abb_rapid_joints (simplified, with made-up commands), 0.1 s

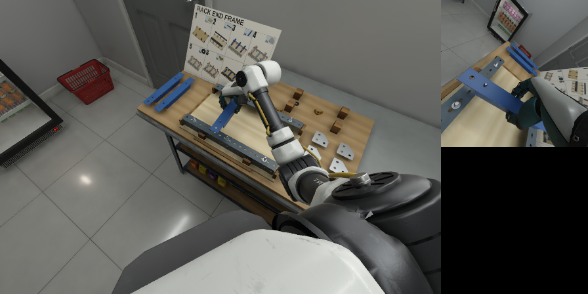R joints 22 22 93 39 -81 -30, 531 -313 124, 2 -3 -100, 84 54 0, 30, tips 15 25 124, 24 69 125, 6 70 125, -10 43 56, -22 41 51. Torso joints 440. Base. Head -26 57. Camera 52 -38 709, 48 -23 -84, -44 -90 0
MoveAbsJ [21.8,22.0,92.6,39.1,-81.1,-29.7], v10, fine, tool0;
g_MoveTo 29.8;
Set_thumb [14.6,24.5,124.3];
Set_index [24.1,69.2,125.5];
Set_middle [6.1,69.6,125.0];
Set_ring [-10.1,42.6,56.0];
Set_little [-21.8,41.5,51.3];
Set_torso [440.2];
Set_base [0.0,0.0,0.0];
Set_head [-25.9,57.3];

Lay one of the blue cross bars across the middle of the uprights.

MoveAbsJ [23.4,20.7,90.5,37.9,-81.3,-30.5], v400, fine, tool0;
g_MoveTo 14.9;
Set_thumb [18.1,58.5,111.3];
Set_index [21.8,50.9,120.1];
Set_middle [5.4,53.2,118.7];
Set_ring [-10.5,42.1,56.3];
Set_little [-21.1,40.6,52.2];
Set_base [-26.1,-5.0,-3.3];
